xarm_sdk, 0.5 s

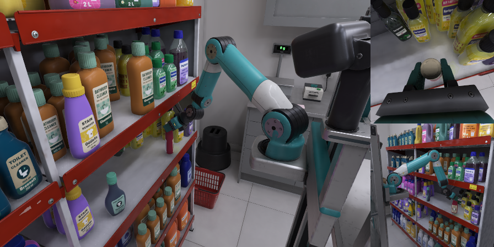R 747 -308 168, 77 -14 -62, -18 -98 0, 37. Camera 259 630 730, 35 -82 -46, -92 -40 1
arm.set_servo_cartesian([747.1, -308.0, 168.0, -179.9, -51.5, -10.3])
arm.set_gripper_position(333)

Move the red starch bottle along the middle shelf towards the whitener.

arm.set_servo_cartesian([749.8, -281.4, 170.3, -179.9, -51.5, -9.6])
arm.set_gripper_position(257)
